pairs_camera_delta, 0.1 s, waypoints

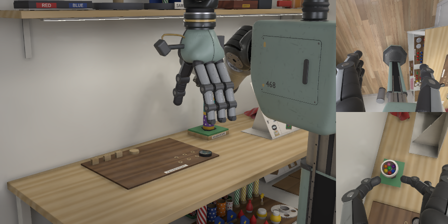R 197 -121 1989, 27 70 66, 86 13 -49, 42, tips 0 -34 138, 23 104 128, 0 26 136, -23 83 143. L 59 -13 789, 0 97 25, -50 -22 84, 126, tips 0 76 145, 23 -74 147, 0 -74 147, -23 -74 147. Base. Camera 634, 0 -97 -25

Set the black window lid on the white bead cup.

R: position x=+0 y=+0 z=+1 grip=+7 thumb thumb_x=+0 thumb_y=-1 thumb_z=+1 index index_x=+0 index_y=+0 index_z=+0 middle middle_x=+0 middle_y=+7 middle_z=+5 ring ring_x=+0 ring_y=-25 ring_z=+9 | L: position x=+0 y=+0 z=-1 rotation rx=+0.0 ry=+0.0 rz=+0.1 | base forward=+0 left=+0 turn_left=+0.0
